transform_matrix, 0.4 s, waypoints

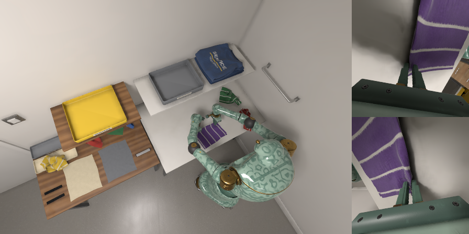R 535 -57 759, -31 -1 -95, 95 3 -31, 10. L 526 150 758, -31 -1 -95, -95 -3 31, 11. Base. Camera 178 654 2344, 33 -23 -92, -43 -90 7
right matrix: -0.036 0.951 -0.307 0.535 0.999 0.035 -0.009 -0.057 0.002 -0.308 -0.952 0.759; gripper: 0.010
left matrix: 0.032 -0.951 -0.309 0.526 -1.000 -0.030 -0.009 0.150 -0.001 0.309 -0.951 0.758; gripper: 0.011
base: 0.000 0.000 0.000

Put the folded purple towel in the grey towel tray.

right matrix: -0.037 0.965 -0.260 0.535 0.999 0.035 -0.010 -0.057 0.000 -0.260 -0.966 0.761; gripper: 0.030
left matrix: 0.031 -0.965 -0.261 0.526 -1.000 -0.030 -0.007 0.149 -0.001 0.261 -0.965 0.760; gripper: 0.029
